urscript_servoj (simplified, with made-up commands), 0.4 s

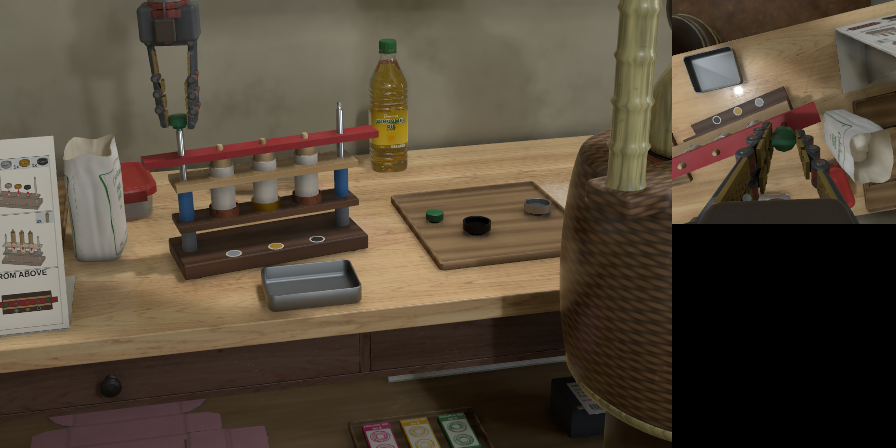R joints -39 57 10 43 0 70 -113, 662 521 272, -1 0 -100, 45 89 -1, 32. Torso joints 329. Camera -885 1020 742, 82 -42 -39, -46 -89 -3
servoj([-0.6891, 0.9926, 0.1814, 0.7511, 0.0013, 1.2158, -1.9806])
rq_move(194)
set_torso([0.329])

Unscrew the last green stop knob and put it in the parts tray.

servoj([-0.6885, 0.9918, 0.1781, 0.7499, 0.0004, 1.2249, -2.4310])
rq_move(213)
